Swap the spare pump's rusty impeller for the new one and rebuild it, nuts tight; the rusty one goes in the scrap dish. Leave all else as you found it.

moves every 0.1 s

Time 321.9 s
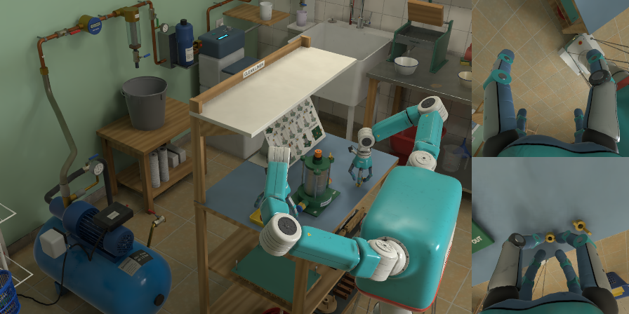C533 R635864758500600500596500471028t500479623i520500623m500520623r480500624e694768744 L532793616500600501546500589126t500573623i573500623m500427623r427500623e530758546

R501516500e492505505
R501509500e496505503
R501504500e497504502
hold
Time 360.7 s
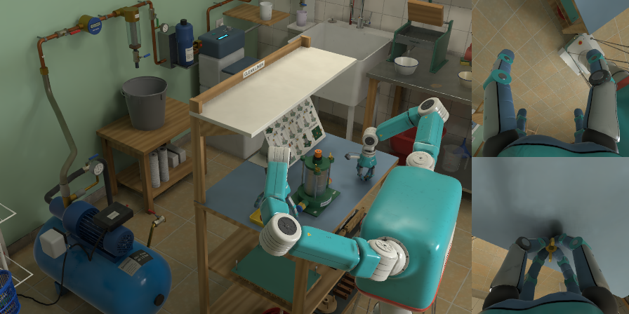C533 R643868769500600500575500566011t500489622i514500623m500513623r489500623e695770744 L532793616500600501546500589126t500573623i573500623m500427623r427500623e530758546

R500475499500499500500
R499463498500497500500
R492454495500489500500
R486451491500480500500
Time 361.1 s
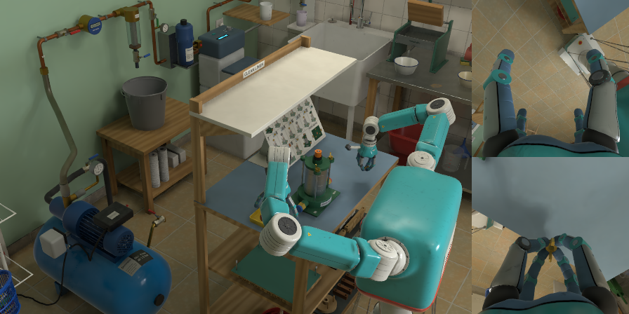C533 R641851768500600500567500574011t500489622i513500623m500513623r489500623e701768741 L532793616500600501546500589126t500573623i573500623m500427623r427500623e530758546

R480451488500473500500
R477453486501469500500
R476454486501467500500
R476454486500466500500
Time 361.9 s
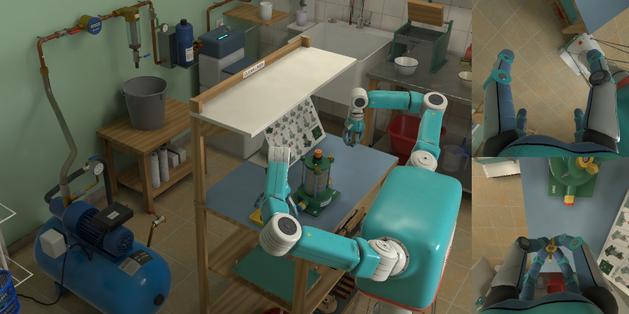C533 R618812755498600501474498597011t500489622i513500623m500513623r489500623e693763743 L532793616500600501546500589126t500573623i573500623m500427623r427500623e530758546

R459471486501464500500e463484507
R454479487501463500500
R451486487501464500500
R449494488501466500500
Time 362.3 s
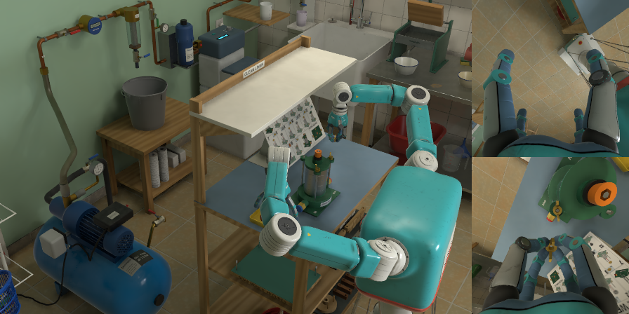C533 R598805749498600501428498570011t500489622i513500623m500513623r489500623e675757745 L532793616500600501546500589126t500573623i573500623m500427623r427500623e530758546

R448498488501466500500
R449499489502467500500
R451498489502469500500
R455500490501471501500e456498492
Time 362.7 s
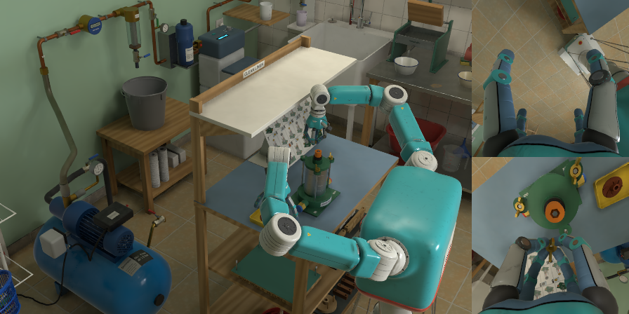C533 R576805744498600502404498528011t500489622i513500623m500513623r489500623e653756744 L532793616500600501546500589126t500573623i573500623m500427623r427500623e530758546

R468512493501479501500i483501491m501484491r515501492e470503495
R483522496501489501500
R495524499500496500500
R500519500500499500500
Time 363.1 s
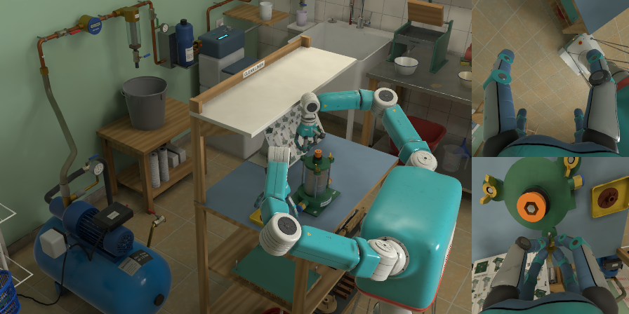C533 R569814742497600502401497513011t500488622i513500623m500513622r488500623e644758743 L532793616500600501546500589126t500573623i573500623m500427623r427500623e530757545

R501511499
hold
hold
hold
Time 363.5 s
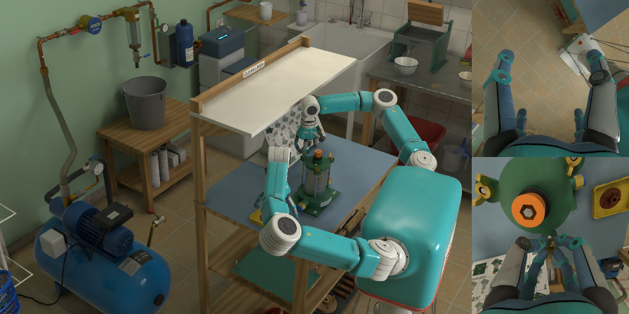C533 R569816742497600502401497513011t500488622i513500623m500513622r488500623e644760743 L532793616500600501546500589126t500573623i573500623m500427623r427500623e530757545

hold
R501500500
R502501501
R502503501i483501491m501484491r516501492
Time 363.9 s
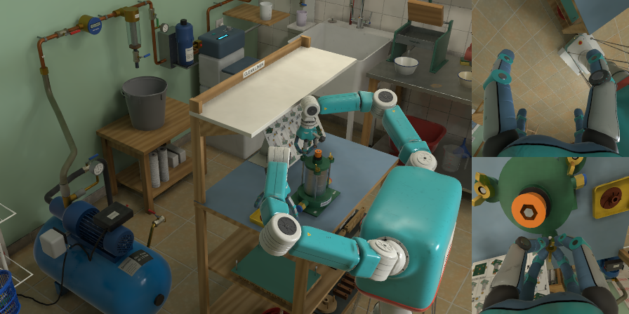C533 R569817743497600502401497513011t500488622i513500623m500513622r488500623e644760743 L532793616500600501546500589126t500573623i573500623m500427623r427500623e530757546

R502503501i483501491m501484491r516501492
R501504500i483501491m501484491r516501491
R501504499i483501491m501484491r516501491
R501503499i483501491m501484491r516501491
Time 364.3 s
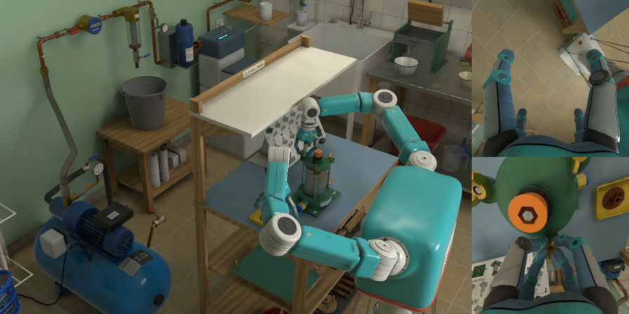C533 R569819743497600502401497513011t500488622i513500623m500513622r488500623e644761744 L532793616500600501546500589126t500573623i573500623m500427623r427500623e530757546

R501501500i483501491m501484491r516501491
R501500500i483501491m501484491r516501491
R501498499t500509495i483501491m501484491r516501491
Ri483501491m501484491r516501491
Ri483501491m501484491r516501491
Ri483501491m501484491r516501491
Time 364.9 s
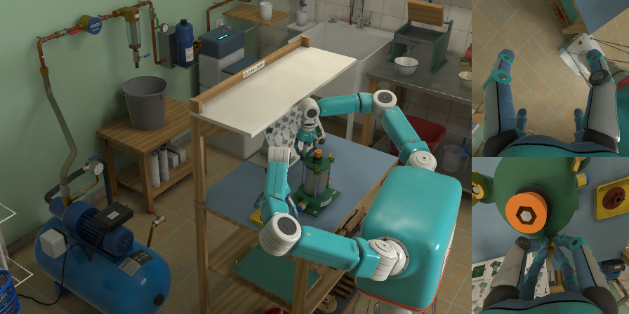C533 R569820743497600502401497513011t500488622i513500623m500513622r489500623e644761744 L532793616500600501546500589126t500573623i573500623m500427623r427500623e530757546

Ri483501491m501484491r516501491
Ri483501491m502484491r516501491
R501498499500505500500t500507497i488501494m501488494r511501494
R501498499499524501500t500502499i496500498m500496498r503500498
R501498499499544501500t500499500i501500500m500501500r499500500
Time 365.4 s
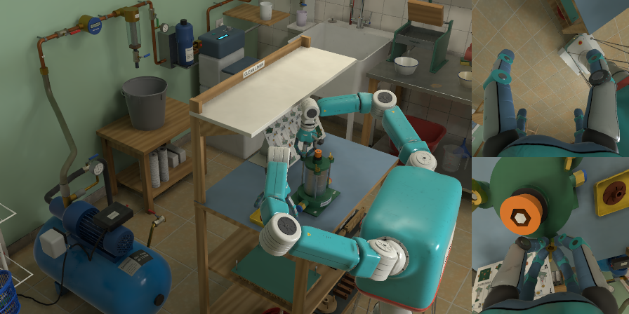C533 R569820743497600502404497528012t500488623i514500623m500514623r488500623e644761744 L532793616500600501546500589126t500573623i573500623m500427623r427500623e530757546

R501498499499553501500t500498500i502500500m500502500r498500500
R501498500498555501500t500498500i502500500r498500500e500493497
R501498499498555502500
R501497499499555502500m500501500
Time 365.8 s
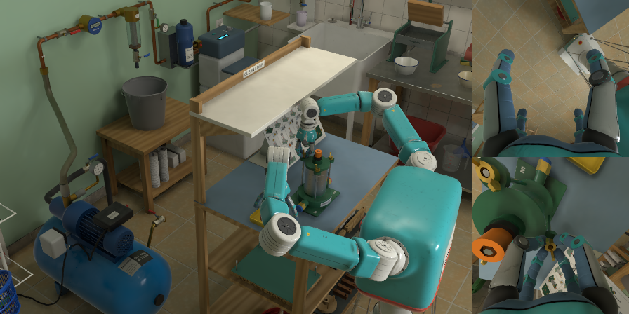C533 R569819743497600502453497588017t500485623i516500623m500516623r486500623e644759743 L532793616500600501546500589126t500573623i573500623m500427623r427500623e530758546

R501498500498555501500t500500499
R501498500498555501500m500500499
R501498499499555501500e500493497
R501497499499554501500
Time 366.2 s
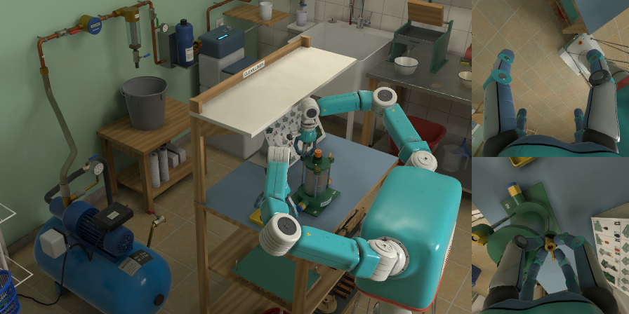C533 R569819743498600502533499594019t500484623i516500623m500516623r485500624e643757742 L532793616500600501546500589126t500573623i573500623m500427623r427500623e530757546

R501497499498555502500
R501498500498555502500e500493497
R501498500498555501500
R501497499498554501500t500502499
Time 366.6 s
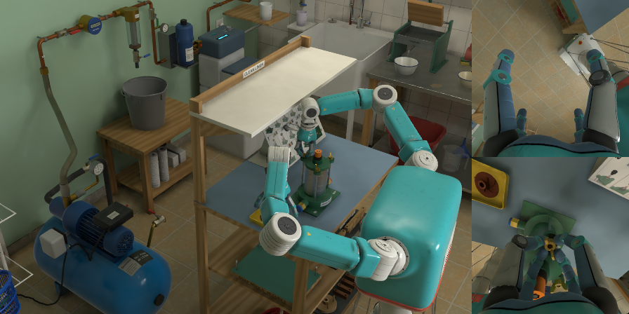C533 R569819743498600502592501540020t500484623i516500623m500517622r485500624e643754741 L532793616500600501546500589126t500573623i573500623m500427623r427500623e530757545

R501498499498554501500m500499500
R501498499499555501500e499492495
R501498499499555501500
R501497499498555501500t500503499m500498500
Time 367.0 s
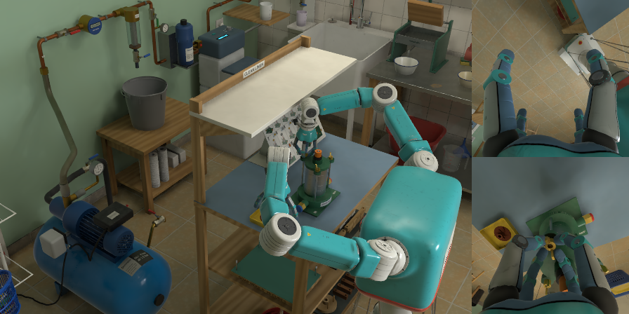C533 R569819742498600502592503461019t500484622i516500623m500517623r485500624e643751739 L532793616500600500546500589126t500573623i573500623m500427623r427500623e530758546

R501497500498555502500e498492495
R501498498498555501500
R501497498499554501500
R501498499498554501500m500501500
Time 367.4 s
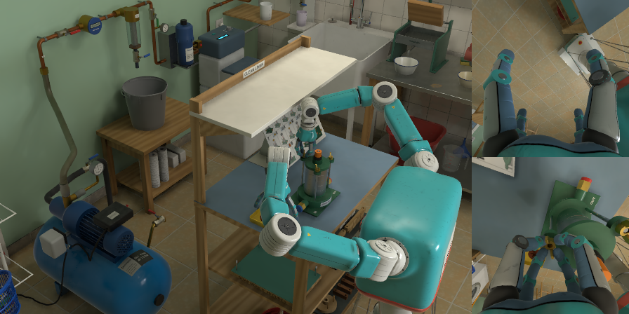C533 R569819742497600502534503406017t500485622i516500623m500515623r485500624e642748737 L532793616500600501546500589126t500573623i573500623m500427623r427500623e530758546

R501498499498554501500
R501497499498555501500
R501497499498555501500m500500499e499496498
R501498499498555501500e501502502
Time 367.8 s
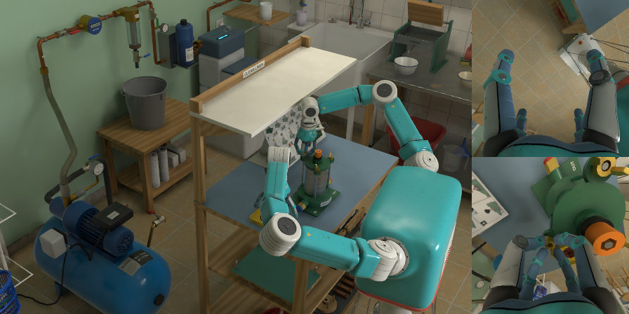C533 R569818743497600501455500411018t500485623i516500623m500516623r485500624e641746735 L532793616500600501546500589126t500573623i573500623m500427623r427500623e530757546

R501498499499554501500
R502496498499547501500i501500500
R501486498499521501500
R501480498500492500500
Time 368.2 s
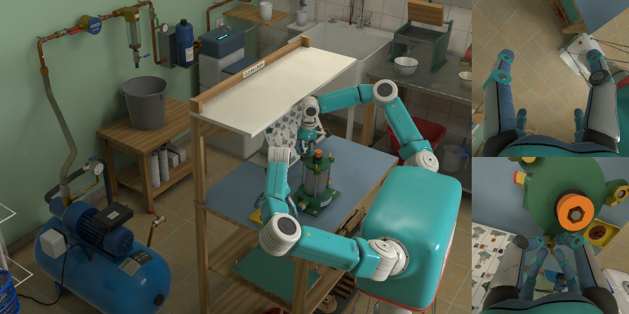C533 R569816743497600502412498452018t500485622i516500623m500516622r485500624e642745735 L532793616500600500546500589126t500573623i573500623m500427623r427500623e530757546

R501485499501467499500m500499501
R501494500502452499500t500499501r498500500
R501499501502446499500t500498501m500500501
R501499500502445499500t500497501
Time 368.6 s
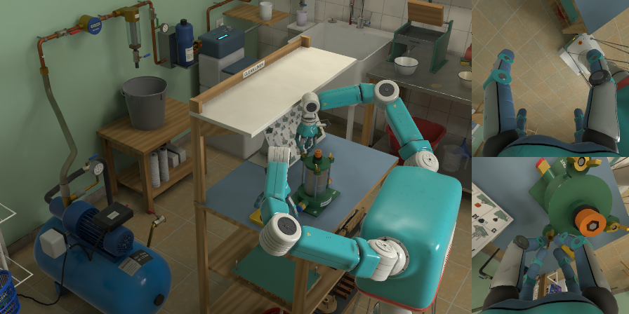C533 R569813742497600502457500410017t500486622i516500623m500516623r484500624e643747737 L532793616500600501546500589126t500573623i573500623m500427623r427500623e530757545

R501498499502445499500
R501498499502445499500e501505503
R501499500502445499500
R501499500502446499500
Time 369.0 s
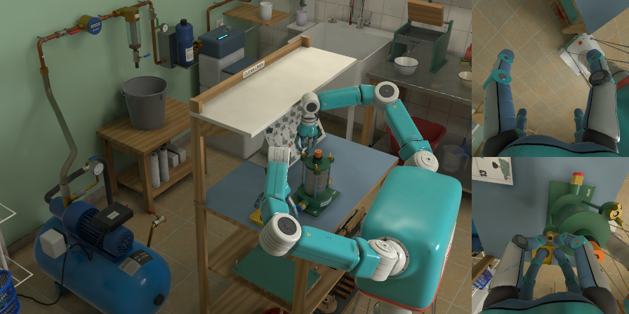C533 R569813742497600502537502407019t500484623i516500623m500516623r483500624e643750738 L532793616500600501546500589126t500573623i573500623m500427623r427500623e530758545

R501499500502446499500
R501499499502445499500
R501498499502445499500e501504502
R501498500502446499500
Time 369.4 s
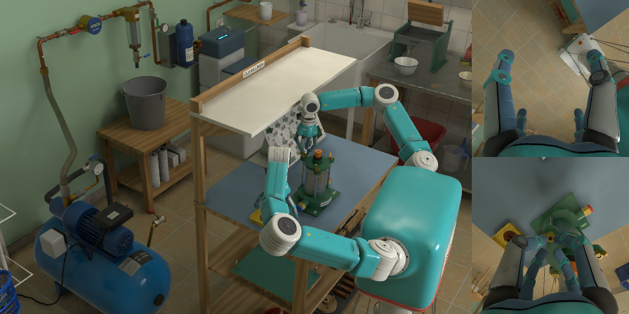C533 R569813742498600502593503464019t500484623i516500623m500516623r483500624e644753740 L532793616500600501546500589126t500573623i573500623m500427623r427500623e530758546

R501498500502446499500
R501499500502446499500
R501499499502445499500e501505503
R501499499502445499500
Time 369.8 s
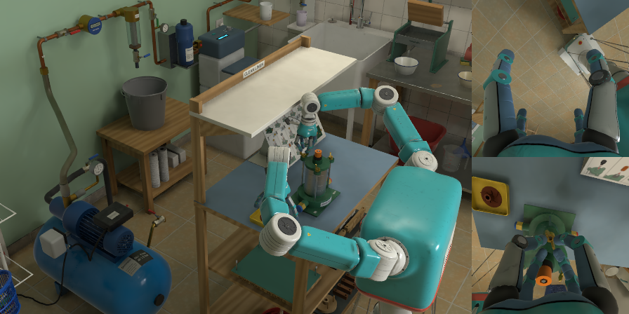C533 R569813742498600502590501544019t500484623i516500623m500516623r483500624e644755741 L532793616500600501546500589126t500573623i573500623m500427623r427500623e530758546

R501498499502445499500
R501499500502446499500e500504502
R501498500502446499500
R501498500502445499500
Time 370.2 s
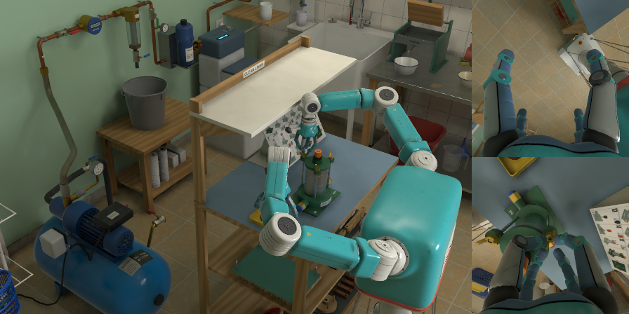C533 R569813742497600503530498595019t500484623i516500623m500516623r483500624e644757742 L532793616500600501546500589126t500573623i573500623m500427623r427500623e530757545

R501499500501445498500
R501499500502445498500e499503501
R500499499502445499500
R500500499502450499500
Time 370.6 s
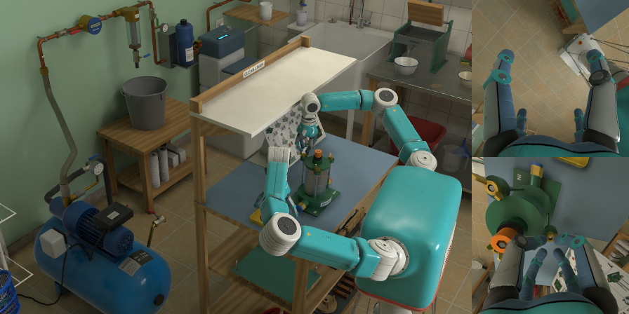C533 R569813743497600503459497591019t500484623i516500623m500516623r483500624e644759743 L532793616500600501546500589126t500573623i573500623m500427623r427500623e530757545

R501510500501470499500
R501516500500490500500
R501511499
hold
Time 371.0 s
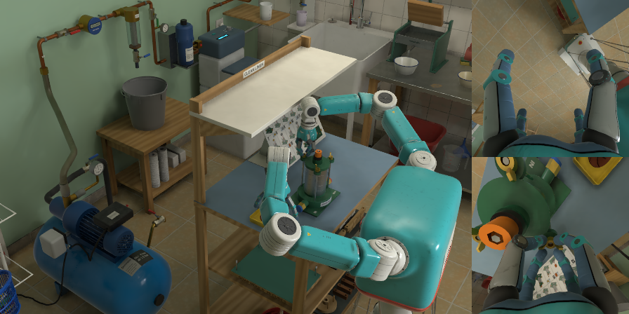C533 R569818742497600502429496570019t500484623i516500623m500516623r483500624e644762744 L532793616500600500546500589126t500573623i573500623m500427623r427500623e530757545

hold
R501499499500504500500
R501499499499523501500t500499501
R501498500499544501500e500495498
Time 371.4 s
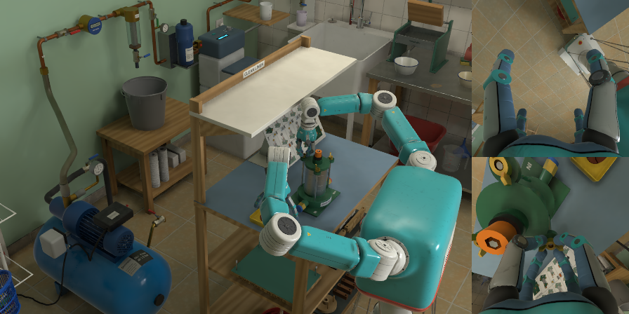C533 R569819742497600502440497580019t500484623i516500623m500516623r483500624e644762744 L532793616500600501546500589126t500573623i573500623m500427623r427500623e530757545

R501498500499554501500
R500498499498555502500
R501498499498555502500r501500499e500494498
R501498500498556501500
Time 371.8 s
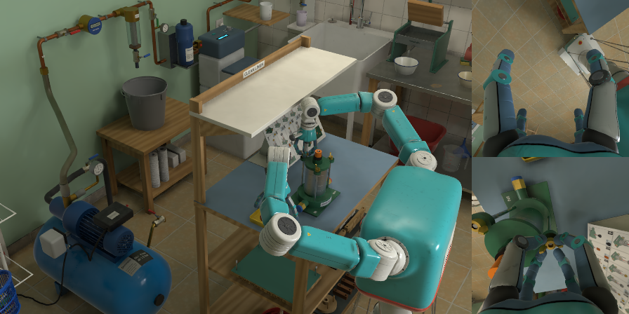C533 R569818742497600502517499599019t500483624i517500623m500516623r483500624e644760743 L532793616500600500546500589126t500573623i573500623m500427623r427500623e530757546

R500498500498556501500
R501498500499555501500
R501499499498556501500e499494497
R501498498499556502500
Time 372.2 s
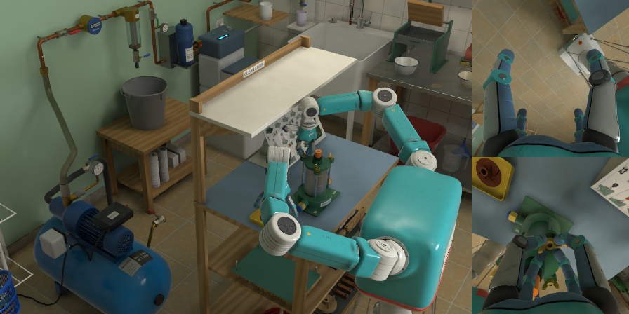C533 R569818743498600502584501554019t500483624i517500623m500516623r484500623e643757742 L532793616500600500546500589126t500573623i573500623m500427623r427500623e530757546

R501498499499556502500
R501499499498556501500
R501499499498556501500e498493496
R500498499498556501500
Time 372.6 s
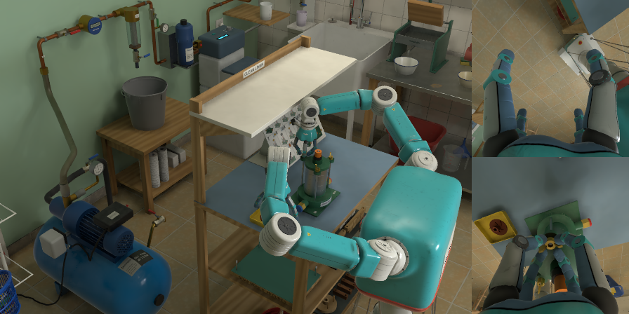C533 R569818742498600502596503473019t500483624i517500623m500516623r484500623e643755741 L532793616500600500546500589126t500573623i573500623m500427623r427500623e530758546

R501498499498556502500i498500499
R501499500498556502500
R501499499498556501500e498492496
R500498499498556501500r501500500
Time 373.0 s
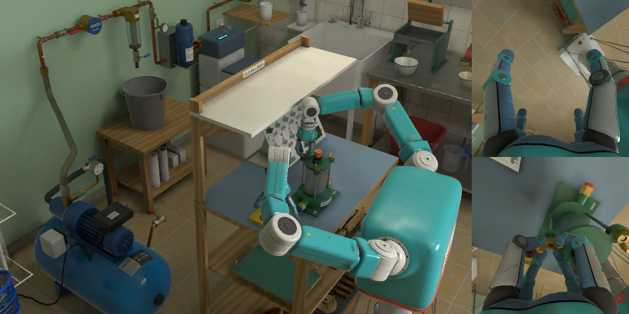C533 R569818743497600502545503411019t500483624i517500623m500515623r483500623e643752740 L532793616500600501546500589126t500573623i573500623m500427623r427500623e530757546

R500498499498555501500m500501500
R501499499498555501500
R500498499498556501500
R500498499498556501500e497491493
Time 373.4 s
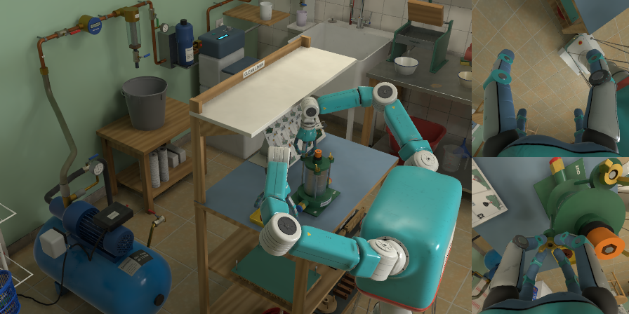C533 R569818743497600502464500407020t500483624i517500623m500516623r483500623e642750738 L532793616500600500546500589126t500573623i573500623m500427623r427500623e530757545

R500498499498556501500
R500497498499551501500i498500500
R501488498500525501500
R501480499500494500500
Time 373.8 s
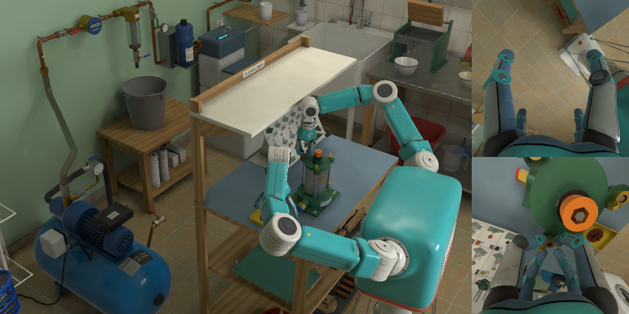C533 R569817742497600502416499447020t500483624i517500623m500516623r484500623e642746736 L532793616500600501546500589126t500573623i573500623m500427623r427500623e530758546

R501485500501469499500
R501494500502453499500i500500499
R501499500502447499500i501500500
R501499500502445499500e501505504
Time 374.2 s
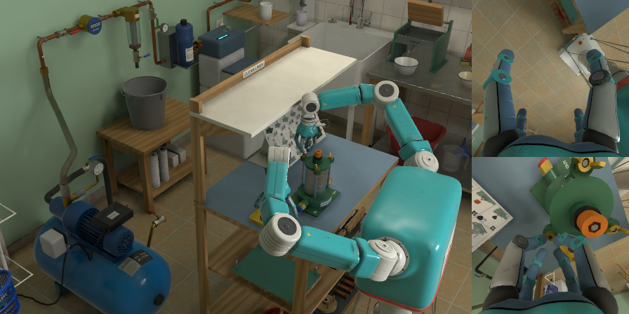C533 R569813742497600502461501408020t500483624i515500623m500516623r484500623e643748737 L532793616500600501546500589126t500573623i573500623m500427623r427500623e530758546

R501498500502445499500
R501498500502445499500
R501499500502445499500
R501499500502446499500
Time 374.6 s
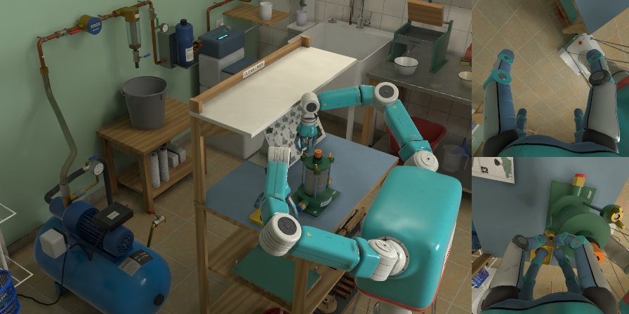C533 R569813743497600502541503409020t500483624i516500623m500516623r484500623e643751739 L532793616500600501546500589126t500573623i573500623m500427623r427500623e530757545

R501499499502446499500
R501498499502445499500e500504502
R501498499502445499500
R501498499502445499500
